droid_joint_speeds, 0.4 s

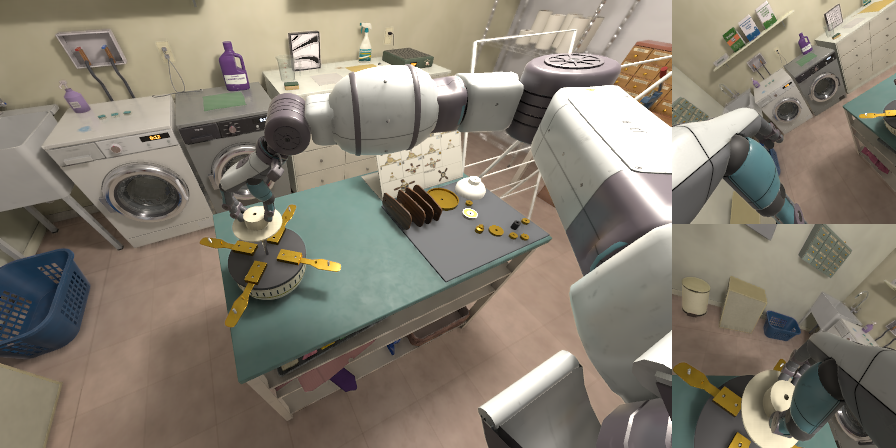R joints 108 47 -98 114 80 -48 14, 641 -41 256, 0 -1 -100, 55 84 -1, 45, tips 21 23 153, 30 89 155, 6 89 155. L joints 13 84 46 125 90 -98 31, 455 477 558, 0 0 -100, -100 0 0, 119, tips 21 14 152, 30 -130 154, 6 -130 154. Torso joints 529. Base. Head -25 46. Camera 150 -34 686, 63 -29 -72, -42 -91 0

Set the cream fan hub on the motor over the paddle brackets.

[-0.03, 0.00, -0.01, -0.01, -0.03, 0.02, 0.00, 0.74, 0.000, 0.000, 0.000, 0.000, 0.000, 0.000, 0.000, 0.000, 0.000, 0.00, 0.00, 0.00, 0.00, 0.00, 0.00, 0.00, 0.00, 0.000, 0.000, 0.000, 0.000, 0.000, 0.000, 0.000, 0.000, 0.000, 0.000, 0.000, 0.000, 0.000, 0.00, 0.00]
